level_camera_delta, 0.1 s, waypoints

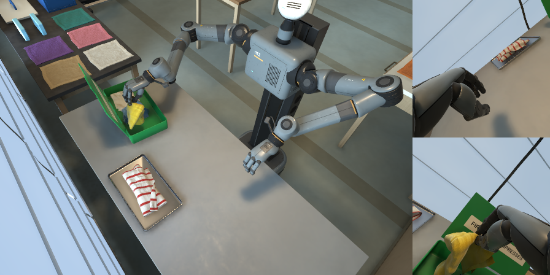R -335 896 884, -38 89 -25, -75 -46 -47, 0, tips 16 37 124, 24 52 125, 6 51 125, -13 47 121. L 213 923 562, -16 98 -12, 77 20 61, 26, tips 17 -26 123, 25 -68 124, 6 -68 124, -14 -68 121. Base. Camera 1106, 2 80 60, 100 -3 0

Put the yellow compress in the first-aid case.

R505510497500505500500t506538479i498478488m500488493r500500500 L499500500500501500501t500500500i500499500m500499500r500501500 B500500500
